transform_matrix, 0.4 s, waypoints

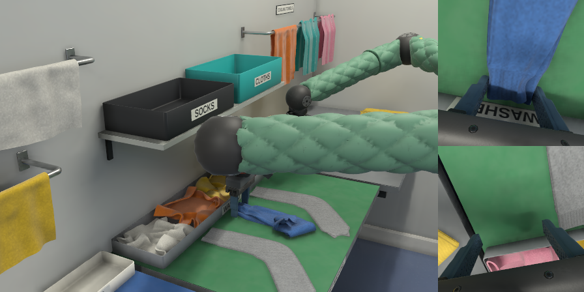R 709 -284 102, 9 0 -100, 0 100 0, 90. L 765 11 12, 3 0 -100, 0 100 0, 65. Base. Camera 206 1148 684, 46 -82 -34, -88 -48 -1
right matrix: -0.996 0.001 0.091 0.709 0.001 1.000 -0.001 -0.284 -0.091 -0.001 -0.996 0.102; gripper: 0.090
left matrix: -1.000 0.001 0.029 0.765 0.001 1.000 0.000 0.011 -0.029 0.000 -1.000 0.012; gripper: 0.065
base: 0.000 0.000 0.000

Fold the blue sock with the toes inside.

right matrix: -0.995 0.001 0.099 0.709 0.001 1.000 -0.002 -0.284 -0.099 -0.001 -0.995 0.102
left matrix: -0.999 0.001 0.038 0.765 0.001 1.000 -0.003 0.010 -0.038 -0.003 -0.999 0.010; gripper: 0.059
